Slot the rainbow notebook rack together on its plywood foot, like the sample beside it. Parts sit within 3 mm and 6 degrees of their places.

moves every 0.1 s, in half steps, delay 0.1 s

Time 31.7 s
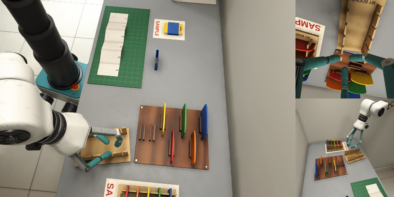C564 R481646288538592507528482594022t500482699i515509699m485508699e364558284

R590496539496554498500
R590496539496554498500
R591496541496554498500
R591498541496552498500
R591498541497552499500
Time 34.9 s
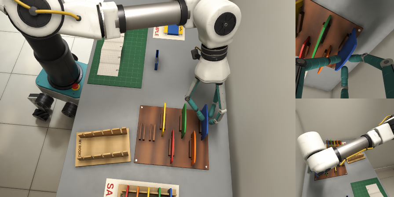C564 R548655311512590458598483492015t500486699i512507699m488507699e448585341

Rt500505500i496498500m504498500
Rt500505500m504498500
Rt500499500i496498500m504497500
Rt500499500i501500500m504497500
Ri501500500m505496500
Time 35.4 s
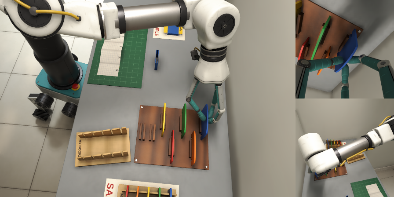C564 R548656311512590458598483492006t500491700i508505699m492506700e447585342

Rt500502499i499499499m501498499
Rt500517493i479488491m519488490
Rt500532484i461477477m536478476
Rt500542477i452472465m548471464
Rt500540479i454472466
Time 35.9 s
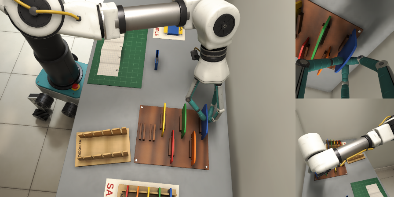C564 R548656311512590458598483492000t500492698i504503698m496503699e447585342

R497492502t500538480
R497476502
R494454502e496490479
R482430498500498500500
R467416493500496500500
